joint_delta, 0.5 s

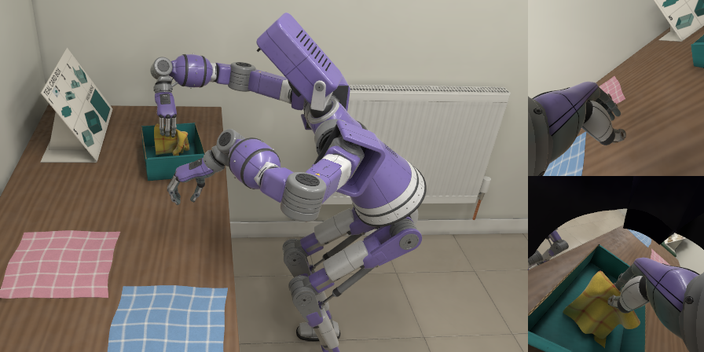R joints 125 43 -78 56 120 -94 -81, 595 -246 105, 0 0 -100, -14 99 0, 0, tips 18 41 124, 22 58 127, 3 54 125, -13 50 122. L joints 147 63 -103 128 59 -71 72, 534 195 132, 14 0 -99, -99 0 -14, 27, tips 15 -26 124, 21 -68 125, 4 -68 126, -13 -68 121. Torso joints 271. Base. Camera 491 1516 1051, -11 -84 -54, -99 10 6

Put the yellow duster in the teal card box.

R481501472574510573539500t501530485i497478490m501491495r501498499 L501500501500502499499499t500500500i500500500m500500500r500500500 T499 B500500500
